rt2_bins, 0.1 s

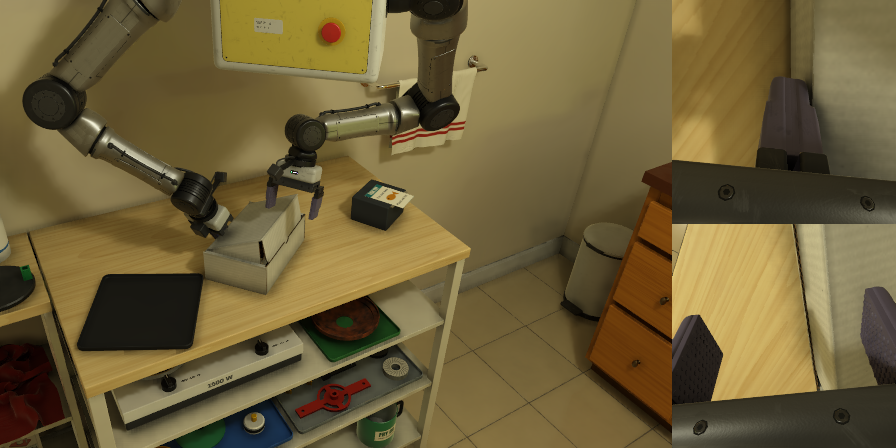R 26 21 181, -30 10 -95, 20 98 4, 94. L 55 204 70, 46 -18 -87, -36 -93 0, 0. Base. Camera -1137 -192 912, 83 8 -55, 13 -99 5

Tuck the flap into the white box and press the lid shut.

0 128 128 116 128 128 128 0 128 128 128 128 128 128 254 128 128 128
